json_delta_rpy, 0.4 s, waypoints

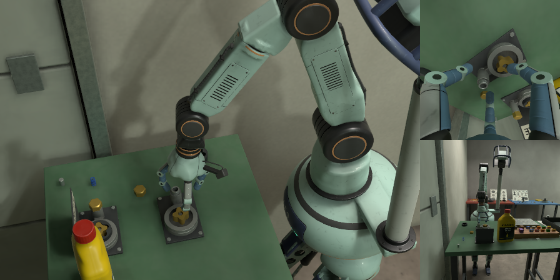R 359 -42 77, 13 1 -99, 91 40 12, 70, tips 0 -43 146, 37 21 146, -37 21 146. Base. Camera 507 820 1172, -17 -67 -72, -97 25 -1

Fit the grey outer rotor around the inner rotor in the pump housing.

{"arm": {"position": {"x": -67.0, "y": -144.8, "z": -16.7}, "rotation": {"roll": -4.0, "pitch": -0.7, "yaw": -8.2}, "grip": 0.50, "thumb": {"thumb_x": 0.0, "thumb_y": -0.6, "thumb_z": -0.1}, "index": {"index_x": 1.0, "index_y": 0.7, "index_z": 0.0}, "middle": {"middle_x": -0.8, "middle_y": 0.6, "middle_z": -0.1}}, "base": {"forward": 0.1, "left": 0.0, "turn_left": 0.0}}
